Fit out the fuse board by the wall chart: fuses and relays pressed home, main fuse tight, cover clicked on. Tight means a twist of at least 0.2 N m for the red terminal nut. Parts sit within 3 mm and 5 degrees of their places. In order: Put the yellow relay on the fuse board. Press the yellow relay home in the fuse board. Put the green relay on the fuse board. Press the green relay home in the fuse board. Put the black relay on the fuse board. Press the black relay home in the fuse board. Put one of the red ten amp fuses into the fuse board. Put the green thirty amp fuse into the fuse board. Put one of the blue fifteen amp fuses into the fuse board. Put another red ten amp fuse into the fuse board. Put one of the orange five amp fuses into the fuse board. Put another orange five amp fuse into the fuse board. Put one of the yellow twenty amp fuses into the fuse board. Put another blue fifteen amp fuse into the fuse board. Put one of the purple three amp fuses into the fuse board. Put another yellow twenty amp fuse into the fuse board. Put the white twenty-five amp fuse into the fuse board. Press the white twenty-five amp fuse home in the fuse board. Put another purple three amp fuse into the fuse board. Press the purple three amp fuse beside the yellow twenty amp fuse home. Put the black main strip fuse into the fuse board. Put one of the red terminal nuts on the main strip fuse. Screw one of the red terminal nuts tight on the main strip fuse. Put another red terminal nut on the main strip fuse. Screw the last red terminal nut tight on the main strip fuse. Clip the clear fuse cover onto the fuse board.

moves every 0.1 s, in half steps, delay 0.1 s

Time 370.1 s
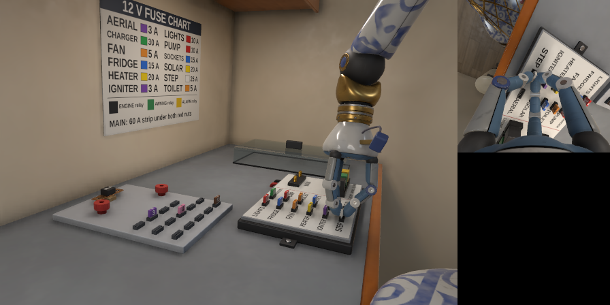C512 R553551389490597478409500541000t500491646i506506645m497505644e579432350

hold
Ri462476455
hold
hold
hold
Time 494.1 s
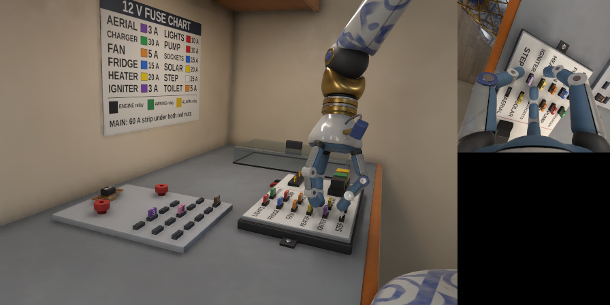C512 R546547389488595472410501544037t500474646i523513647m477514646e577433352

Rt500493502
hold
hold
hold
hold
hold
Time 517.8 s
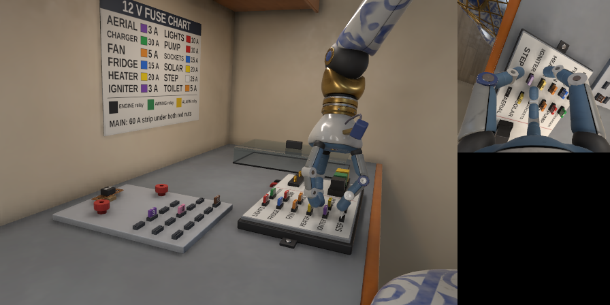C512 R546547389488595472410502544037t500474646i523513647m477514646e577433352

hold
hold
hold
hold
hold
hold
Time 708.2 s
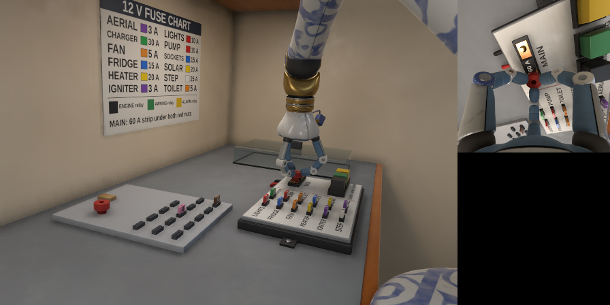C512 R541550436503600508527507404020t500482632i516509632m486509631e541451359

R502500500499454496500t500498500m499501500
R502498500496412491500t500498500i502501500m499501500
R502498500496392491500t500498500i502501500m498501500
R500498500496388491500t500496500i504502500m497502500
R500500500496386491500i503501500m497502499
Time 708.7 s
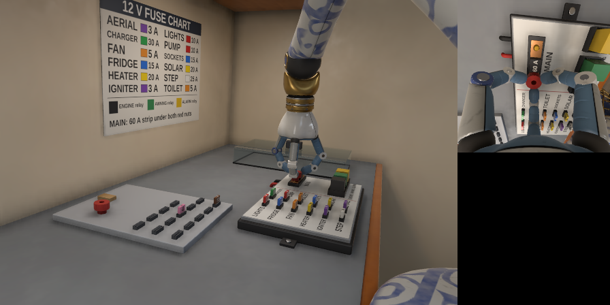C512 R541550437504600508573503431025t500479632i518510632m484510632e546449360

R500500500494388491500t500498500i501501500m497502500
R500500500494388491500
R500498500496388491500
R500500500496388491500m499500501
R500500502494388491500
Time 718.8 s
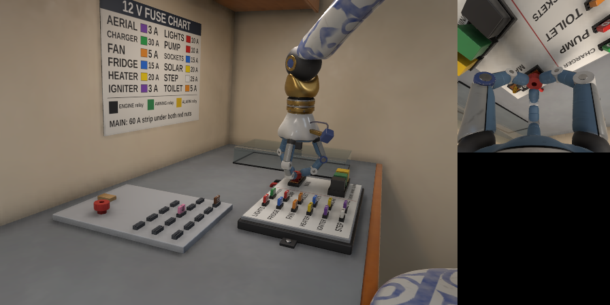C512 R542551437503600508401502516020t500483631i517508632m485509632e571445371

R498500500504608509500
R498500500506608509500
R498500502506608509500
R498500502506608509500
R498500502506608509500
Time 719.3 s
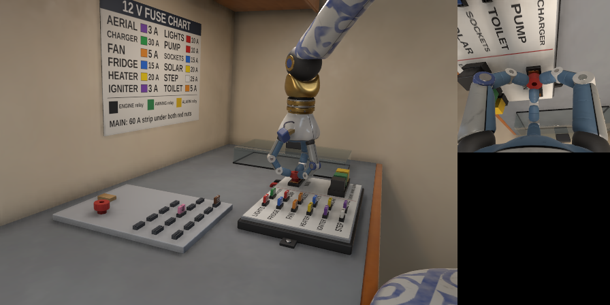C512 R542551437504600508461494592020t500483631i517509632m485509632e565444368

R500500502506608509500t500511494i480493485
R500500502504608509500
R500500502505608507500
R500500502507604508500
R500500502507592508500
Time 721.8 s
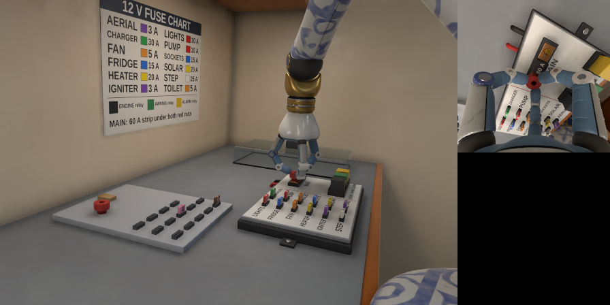C512 R541550437503600508587502451021t500482632i517507632m486512632e548448361

Rt500498500i501501500m497501500
Rt500497500i501501500m497501500
Rt500495500i504504500m495501500
Ri504505500m495500500
Ri503505500
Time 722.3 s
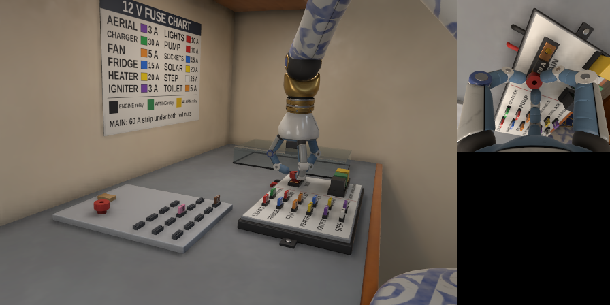C512 R541550436503600509587501452030t500477632i521510632m482514632e547448361

R502498500i501502500m498499500
R500486500m499499500
R496472499500496500500t500498501i501500500m498500500
R481470492498486500500
R461476481498474500500
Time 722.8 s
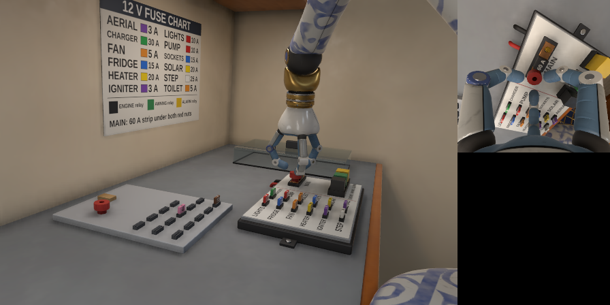C512 R540547436503600509589501454036t500474632i523513632m478513632e548447360

R433488467497456497500
R409496456497442497500
R396498451497434497500
R392498450495430497500
R392500448495428497500
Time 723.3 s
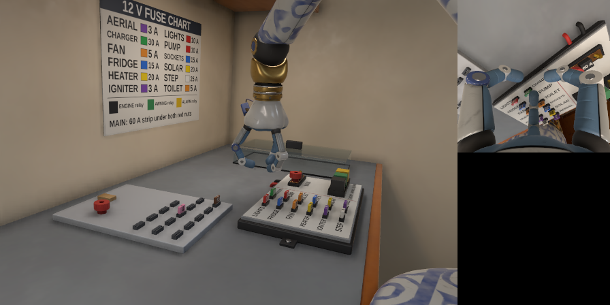C512 R519544426502600507600498500037t500473633i523513632m477513633e546445354

R390500448495428497500
R390500448497428497500
R390500448496428499500
R392500448496428499500
R392500448496430499500
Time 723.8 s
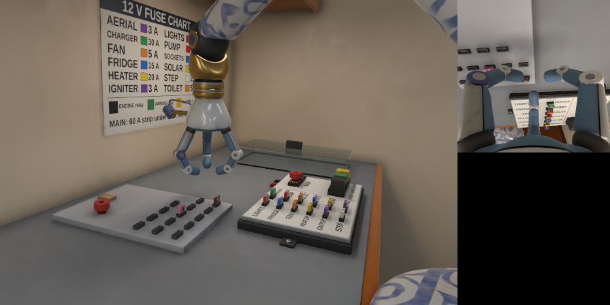C512 R490544411502600504577496563037t500473633i523513632m477513633e538449352

R390500450496430499500
R390500450496428501500
R392500448496428501500
R396502449496432501500
R409510456498442502500
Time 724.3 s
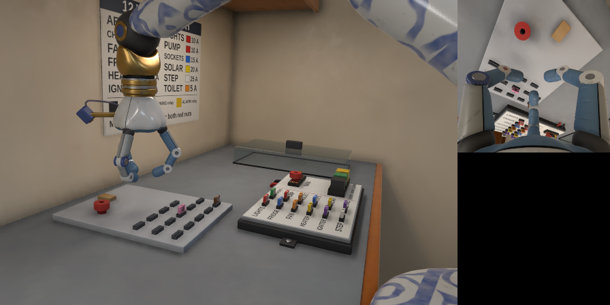C512 R460544397501600501521498598037t500473633i523513632m477513633e527461352

R427520466498452502500
R455526480498470502500
R479530492500488500500
R495518497500496500500
R498506500
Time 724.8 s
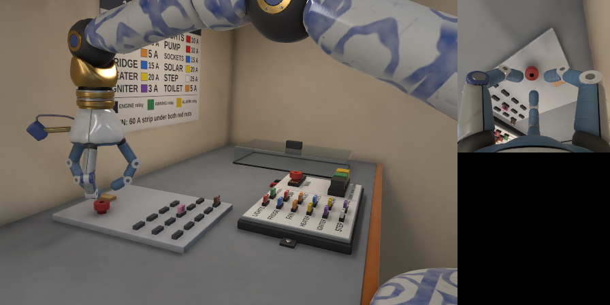C512 R447550390501600500490500600037t500473633i523513632m477513633e518475354

hold
hold
R504510499
R507520495t500504500i498499500m502499500
R505524497t500506500i496498500m504497500
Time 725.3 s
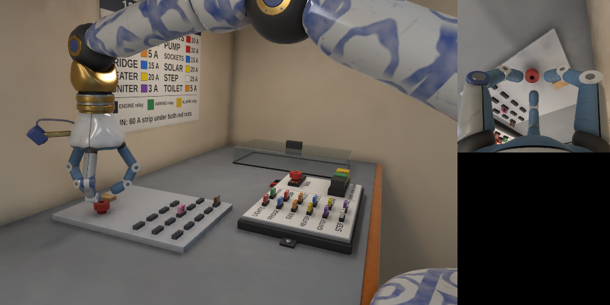C512 R447552390501600500490500600037t500473633i523513632m477513633e518475354

R502524498i496498500
R502516500t500504500i496498500m504497500
Rt500503500i496498500m504498500
Rt500503500i496498500m504498500
Rt500503500i496498500m505498500
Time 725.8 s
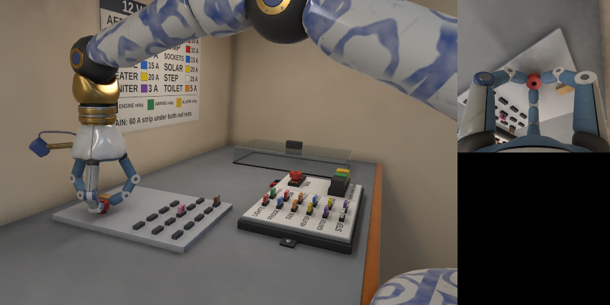C512 R448556390501600500490500600024t500480633i518510633m482510633e518475353

Rt500501498i497499498m503498498
R500500500t500504496i492496495m508496494
Rt500508494i488493491m512493490
Ri487493491m513493491
Rt500508495m512494492
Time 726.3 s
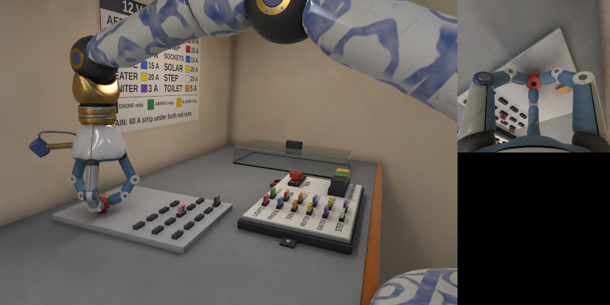C512 R448556390501600500490500600021t500481632i516509632m484508631e518475353

hold
hold
R500484500i488494492
R502466502500498500500
R515452507500488500500
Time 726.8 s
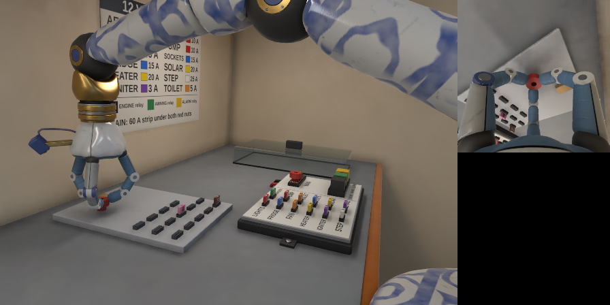C512 R448554390500600500490500599021t500482631i516509631m484508631e518475353

R531448517500476500500
R560454533500454500500
R584468549500432500500
R597482555498420500500
R600494556498418498500
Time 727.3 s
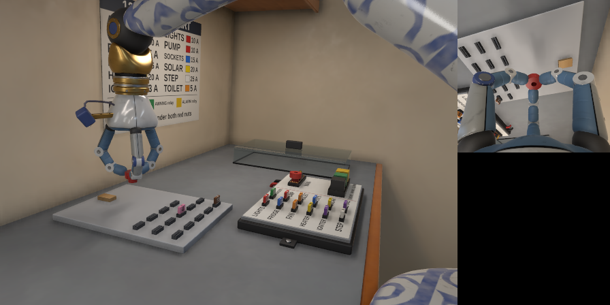C512 R462543398499600500451499587021t500482631i516509631m484508631e528462356

R602498559500416498500
R602498559500416498500
R602498559498416498500
R600500558498416498500i489493492
R602500557500416498500
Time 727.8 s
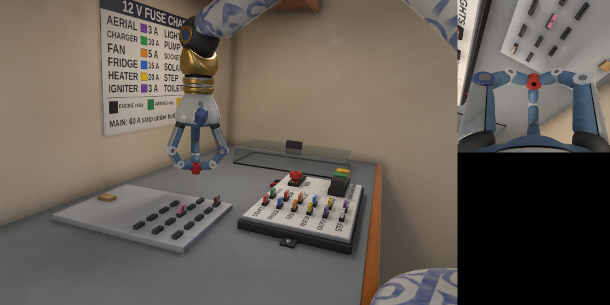C512 R489543414499600500404499528021t500482631i516509631m484508631e546451364

R602500557500416498500
R602498557498416498500
R602500559498416498500
R602500559500416498500
R600500558500416498500
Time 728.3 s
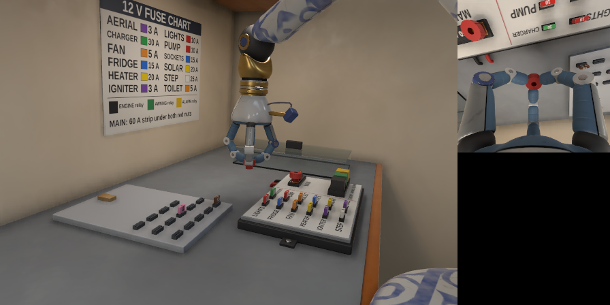C512 R517543430500600500412500452021t500482631i516509631m484508631e563448372

R600498558500414500500
R600500556500416500500
R590500550500426498500
R573502540500440498500
R547512528500460498500
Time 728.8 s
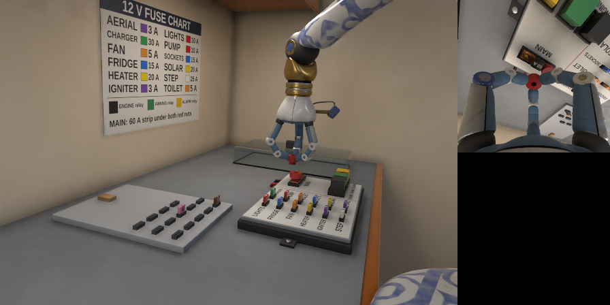C512 R542543445500600500467500406021t500482632i516509631m484508631e579449379

R524518513500478500500
R507514504
hold
hold
R500500500
hold
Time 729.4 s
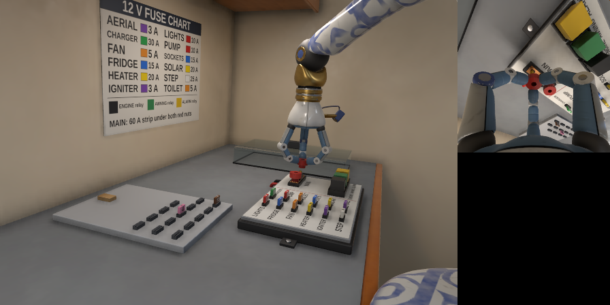C512 R547545448500600500481500402021t500482631i516509631m484508631e583451381

R500500500500496500500
R500500500500494500500
R500500500500492500500
R500502500500492500500t500507496i489492492
R500502500500490500500
R498500502500490500500
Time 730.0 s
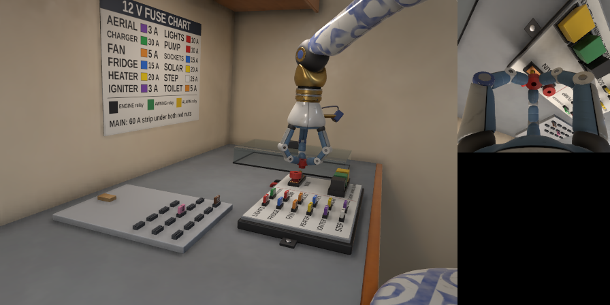C512 R547546448500600500486500401021t500482632i516509631m484508631e583452381

R498500502500490500500
R500502500500490500500
R500502500500492500500
R500500500500492500500
R500500500500490500500
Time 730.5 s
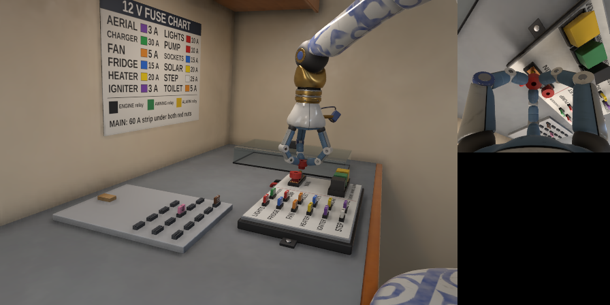C512 R547546448500600500495500400021t500481632i517508631m484508631e584452382

R500502500500490500500
R500502500500492500500
R498500500500492500500
R500500500500490500500
R500502500500490500500
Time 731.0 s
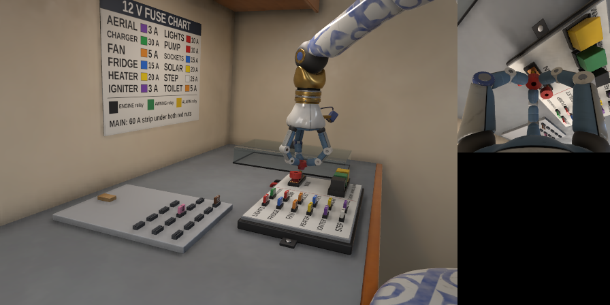C512 R547546448500600500504500400021t500481632i517508631m484508631e584452382

R500502502500490500500
R500500502500490500500
R500500500500492500500
R500500500500492500500
R500500500500490500500
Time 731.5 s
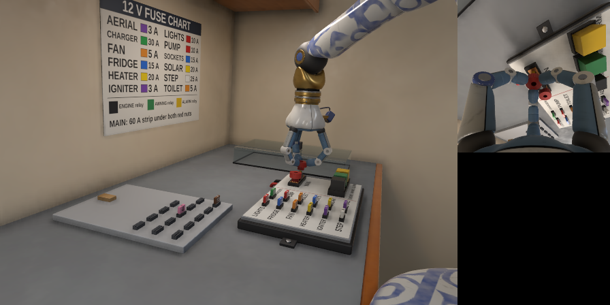C512 R547547448500600500513500401021t500481632i517508631m484508631e584453383

R500500500500490500500
R498502500500492500500
R498502500500492500500
R500504502500492500500
R500506500500492500500
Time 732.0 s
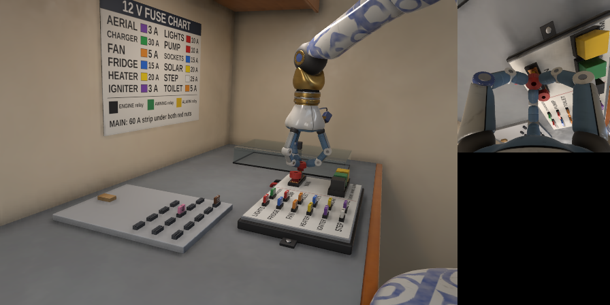C512 R546547448500600500521500402021t500481632i517508631m484508631e585453383

R500510500
R500512500
R500510500
hold
hold
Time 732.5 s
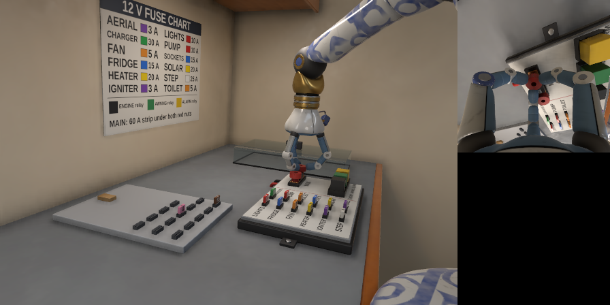C512 R546549448500600500525500403021t500481632i517508631m484508631e585454384

R500502500500502500500t500504498i494496496m506497496
Rt500500501i499500500m501500500
R500500500498496502500t500499500i501500500m499500500
R500498500495492503500t500498500i501501500m499501500
R500500500493490505500t500498500i502501500m498501500
R502500502493488505500t500503499i497500499m503500499
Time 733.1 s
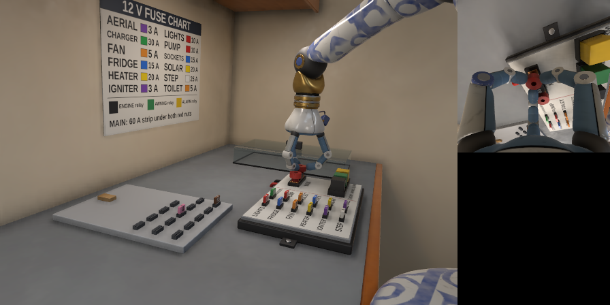C512 R546549448499600498527499404024t500480632i518509632m483509632e585455385

R502498502493488503500t500508497i491496496m509496496
R500498500493490503500t500511494i486493491m515493491e516516514
R500498500495492503500t500509495i488493492
R500498500498502502500m512493492
R500498500499542496500t500509495i488493492m513493491e496498499
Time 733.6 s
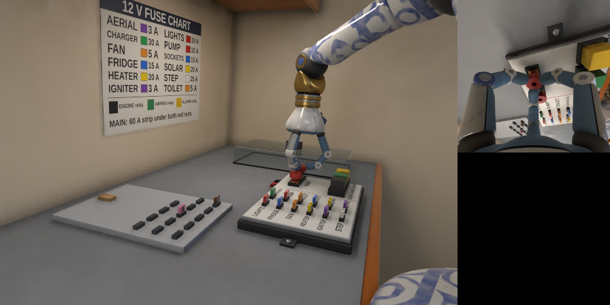C512 R546549448496600492536494407020t500482632i516509631m484509631e589458388

R500498498497586493500t500510494i487492491
R500498498497608493500i486492490m514492490
R500500498496612491500t500512492i484491488m516491488
R500500498496612491500t500513492i483490487m517490487
R500500498496612491500
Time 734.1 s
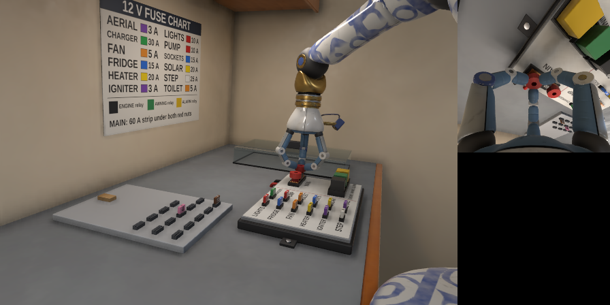C512 R546549448496600492464492407020t500482632i516509631m484508631e585457386

R500500498496614491500
R500500500496614491500t500513491i484490487m518492487
R500500498496612491500
R500500498496612491500
R500500498496612491500
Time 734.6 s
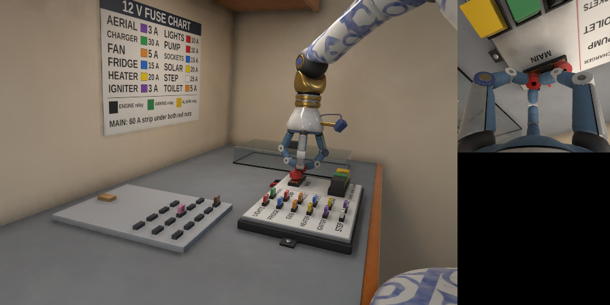C512 R546549448496600493401495485020t500482632i515509632m484508631e577455384

R500500498496612491500
R500500498496612491500
R500500498496612491500
R501500496495612493500
R501500496495612493500
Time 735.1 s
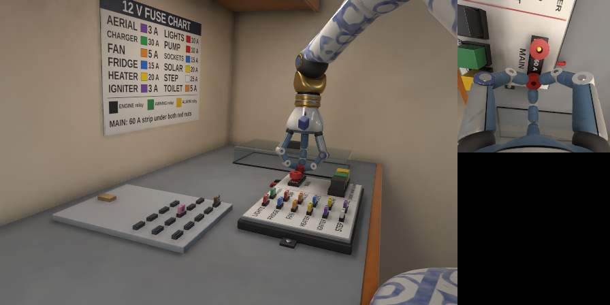C512 R546549448497600493438504578020t500482632i515509632m484508631e570454382

R500500498496612491500
R500500498496612491500
R501500496496612491500
R501500496496612491500
R501502496496612491500
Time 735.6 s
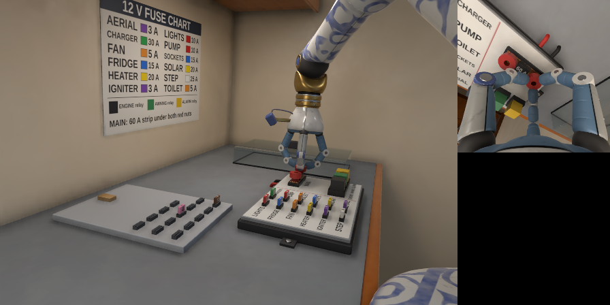C512 R546549448496600493536508593020t500483632i515510631m484508632e564454380

R503502497496612491500i485488487m518492487
R503502497496612491500
R501502496496612491500
R501502496496612491500
R501502496496612491500
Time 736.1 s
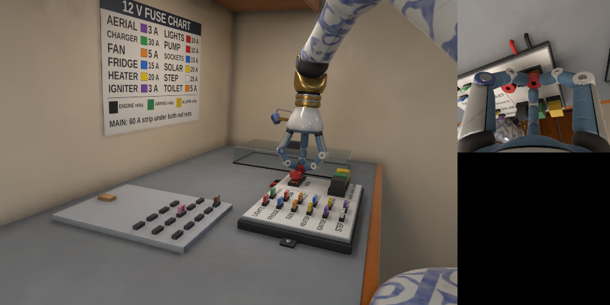C512 R546549448496600493599505515020t500483632i516509631m484509632e557456378

R501502496496612491500
R501502496495604493500
R501502496497566495500
hold
hold
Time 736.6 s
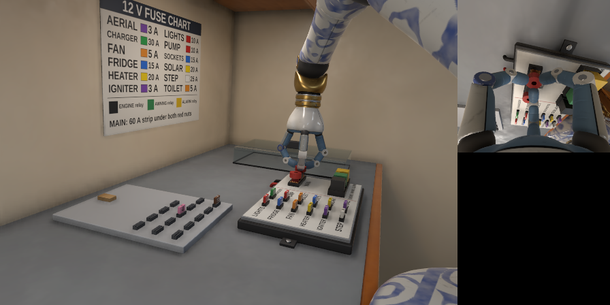C512 R546549448496600493572498431020t500482631i516509632m485509632e551459377

R503502497498500500500
hold
R500500500500500500500
hold
hold
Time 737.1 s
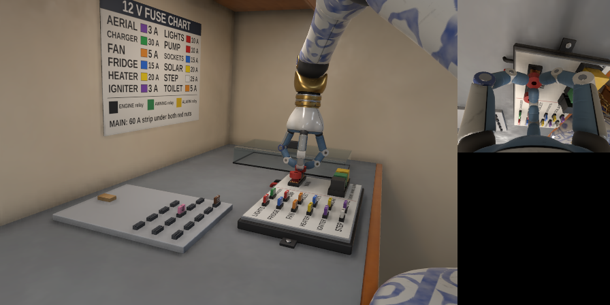C512 R546549448496600493571498429020t500482631i516509632m485509632e550459377

hold
R501500496t500511493i486490488m515492489
R501500496498492500500t500505498i493496496m507496496
R501500496500452502500t500499500i500500501m500501500
R501498496501406506500i501501500m499501500
R500498498502384509500t500498500i502501500m498502500
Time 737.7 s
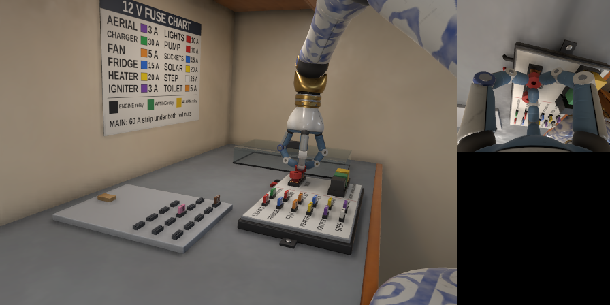C512 R546549448496600493580499440020t500482632i516509632m485508632e551458377

R500500500502380509500t500498499i502501499m497502500
R500500500504380509500t500497499i503501499m497502500
R500498500504380509500i503501499
R500500500504380509500t500498500i502501500m498501500
R500500502502380509500t500499501
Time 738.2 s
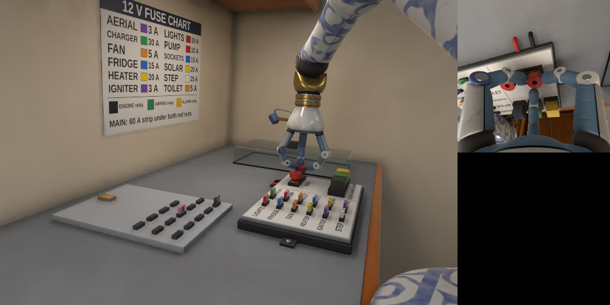C512 R546549448497600492589506544028t500478631i520511631m481511632e559455378

R500500500502382509500t500499501i500500501m498501500
R500498500502382511500t500499501
R500500500502382511500
R502500500504380509500
R500500500504380509500
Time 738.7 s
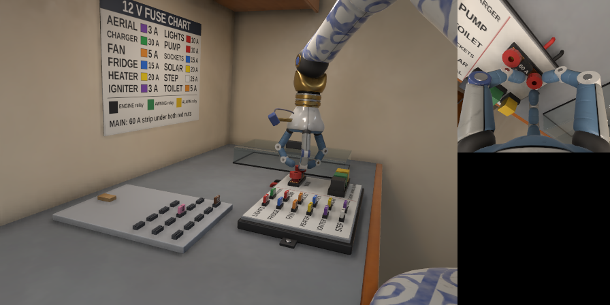C512 R546549448496600492500508600032t500476632i521512632m479512632e566454380

R500498500504382509500
R500500500504382509500
R500500500502382509500
R500500500502380509500
R500500500504380509500
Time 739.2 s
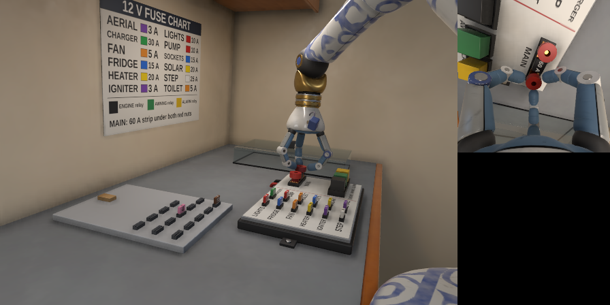C512 R546549448497600492410500544032t500476632i521512632m479512632e573454382

R500500500504382509500
R500502500504382509500
R500504500502382509500
R500502500502380509500t500503500i498499500m502499500
R500500500504380509500t500505500i496498500m504498500
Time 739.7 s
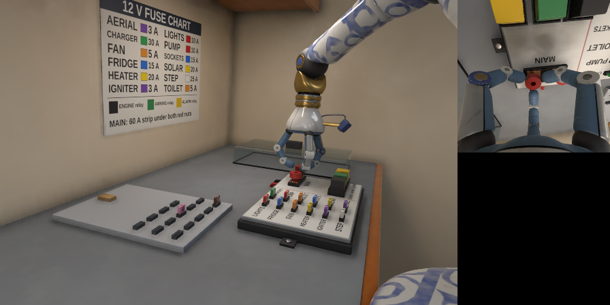C512 R546549448497600492421492439032t500476632i521512632m479512632e580455385

R500500500504390509500
R500500500503430505500t500504500i496498500m504498500
R500500500502478502500t500498500i496498500m504498500
R500500498498540498500t500501499i497498499m503498499
R500500498497588493500t500507495i490494493m509495493
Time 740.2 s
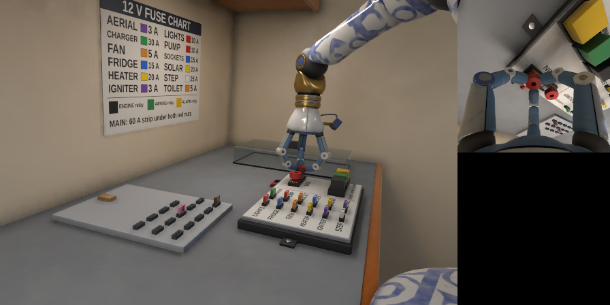C512 R546549448496600492484492402023t500480633i517510633m483510633e585457386

R500500500496610491500t500513492i485491488m515491488
R500500500496614491500t500513491i483491486m517489486
R500498500496614491500t500513492i484491487m515489488
R500498500498614491500
R502498498498614491500
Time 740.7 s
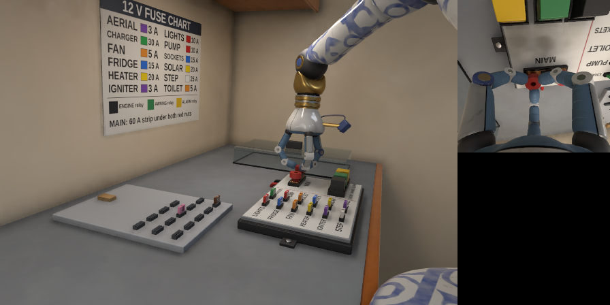C512 R546550448497600492411493456020t500481632i515508631m485510631e579455384

R502498498496614491500
R502498498495614493500
R502500498496612491500
R503500497496612491500
R503500497496614491500
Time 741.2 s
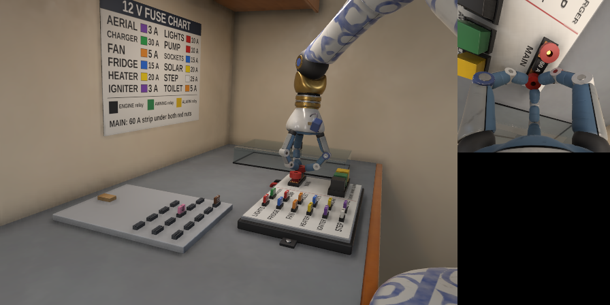C512 R546550448496600493417501556020t500481632i515508631m485510631e572454382

R503500497496614491500m514488489
R501500496494614491500
R501500496495614493500
R501500496495614493500
R501500496496612491500i483492488m514487488
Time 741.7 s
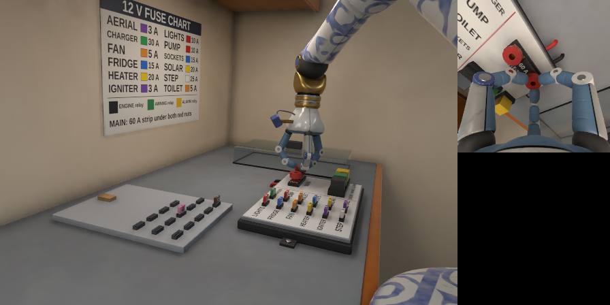C512 R546550448496600493509507599020t500482632i515508631m485510631e565454380

R501500496496612491500
R501500496496614491500
R501500496496614491500
R501500496496612491500
R499500496495612493500
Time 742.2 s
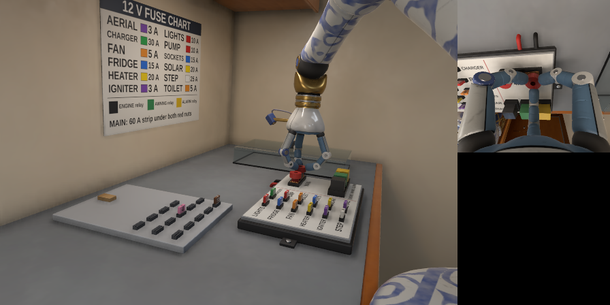C512 R546550449496600493591506541020t500482632i515508631m485509632e558456378

R499502496495614493500
R499502496496614491500
R499502496494612491500
R499502496494612491500
R499502496496614491500
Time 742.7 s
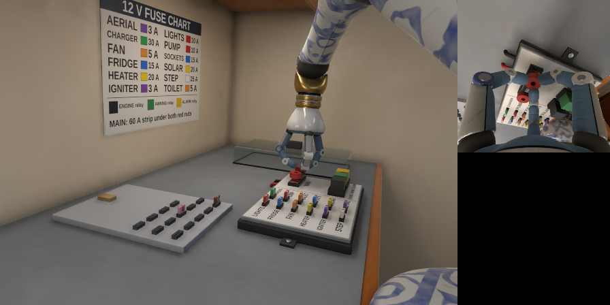C512 R547550448496600493581499441020t500482632i515508631m485509632e551459377

R499502496496606491500m514487487
R498502498497566495500
R498502498498524498500
hold
hold
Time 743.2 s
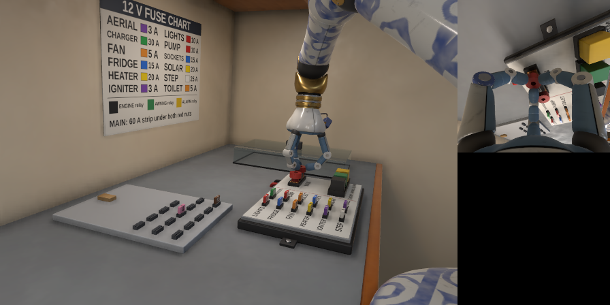C512 R546550448496600493521494402020t500482631i515508632m484509632e546461376

R498502498498500500500t500510494i487493491m512490491
R498502498498492500500t500503498i495498497m504496497
R498500498500454502500t500499500i500501500m499500500
R498498498501412506500t500499500i501501500m499501500
R500498500502390509500t500498500i502501500m498502500
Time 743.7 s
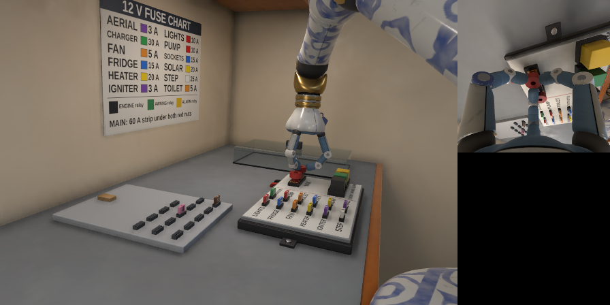C512 R546549448497600492542494409022t500480632i516509632m484509632e547461376

R500498500504386509500t500498500i502500500m498502500
R500500500504386509500t500497499i503501499m497502500
R500500500502388509500
R500500500502388509500t500499500
R500500500504388509500i502501500
